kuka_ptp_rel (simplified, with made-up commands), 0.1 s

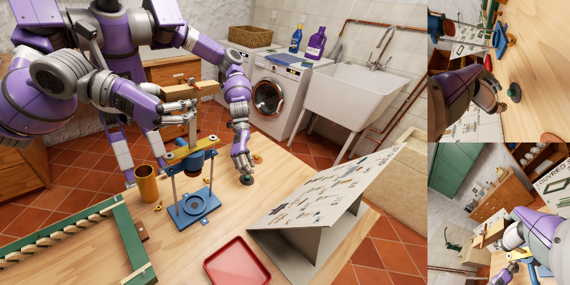R joints 71 30 -33 106 62 -56 91, 571 6 389, 4 98 -22, 97 -9 -24, 0, tips 12 39 123, 23 51 125, 6 55 125, -10 43 55. L joints 61 58 -66 94 46 -20 -36, 567 250 54, 63 23 -74, -34 94 0, 32, tips 15 -23 125, 21 -71 125, 4 -70 125, -12 -71 121. Torso joints 474. Base. Camera 877 -166 572, -61 48 -63, 58 81 5

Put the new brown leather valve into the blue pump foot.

L: PTP_REL {A1 -1.85, A2 2.50, A3 1.16, A4 0.88, A5 -0.75, A6 1.04, A7 1.50}
L: GRIP(32.0)
